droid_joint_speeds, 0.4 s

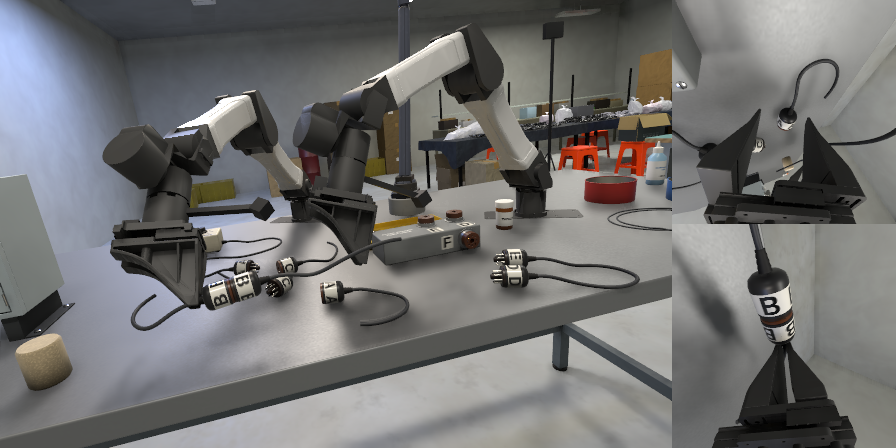R joints 9 54 54 25 76 70, 683 -124 76, 67 34 -66, 53 41 74, 7. L joints 40 38 73 42 103 -30, 484 21 53, 48 -11 -87, 82 42 40, 58. Camera 977 197 250, -89 -38 -26, -36 92 -12

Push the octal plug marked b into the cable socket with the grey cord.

[-0.05, 0.12, 0.05, -0.34, 0.01, -0.01, 1.00, -0.28, 0.00, 0.00, -0.11, -0.75, -0.07, 0.22]
